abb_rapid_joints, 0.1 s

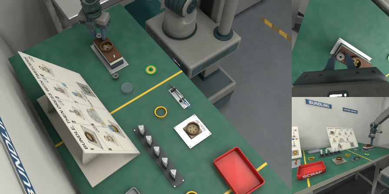R joints -12 6 -21 121 2 54 132, 434 -56 72, 0 -1 -100, -61 79 -1, 31. Torso joints 345. Camera 697 757 980, -25 -44 -86, -83 56 -5
MoveAbsJ [-12.1,5.6,-21.5,120.8,1.9,53.9,131.8], vmax, fine, tool0;
g_MoveTo 31.4;
Set_torso [345.5];

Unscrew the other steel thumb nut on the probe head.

MoveAbsJ [-13.7,5.8,-23.3,120.6,2.2,54.2,158.9], vmax, fine, tool0;
